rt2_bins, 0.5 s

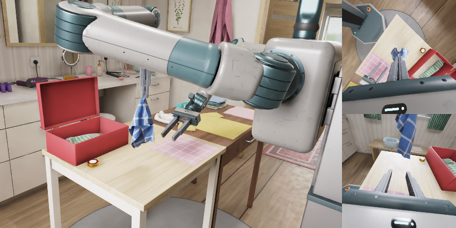R 509 -22 100, 0 91 -42, 100 0 -1, 47. L 508 151 312, 1 0 -100, 66 75 1, 2. Base. Camera -111 859 534, 55 -78 -30, -80 -59 7

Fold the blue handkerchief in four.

0 128 128 128 128 128 128 162 128 126 128 128 128 187 246 128 128 128
